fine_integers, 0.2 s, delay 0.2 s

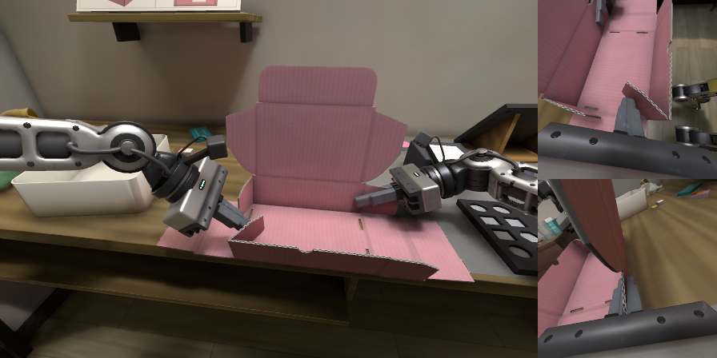R 534 -158 34, 2 93 -37, 99 -8 -14, 2. L 434 65 46, 14 -66 -74, -96 8 -26, 0. Base. Head 3 32. Camera 129 5 331, 85 5 -53, 6 -100 0
53404,-15771,3358,-15855,-13360,-9285,228,43353,6477,4562,17002,-20417,9086,0,0,0,0,580,5612

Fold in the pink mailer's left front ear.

53343,-15709,3158,-15820,-13360,-9270,0,41092,3434,6228,17078,-20326,8818,0,-2,-1,1,551,5622
